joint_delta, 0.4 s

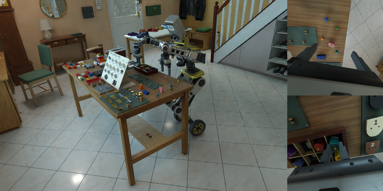R joints 115 57 -106 106 -76 91 37, 421 -260 878, -1 0 -100, 19 -98 0, 25. L joints 126 66 -104 88 -76 110 -157, 420 401 982, 0 0 -100, 0 100 0, 110. Torso joints 254. Base. Camera 1158 1874 1609, -30 -84 -45, -92 37 -8

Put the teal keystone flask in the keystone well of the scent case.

R484500495500493487499476 B500500500
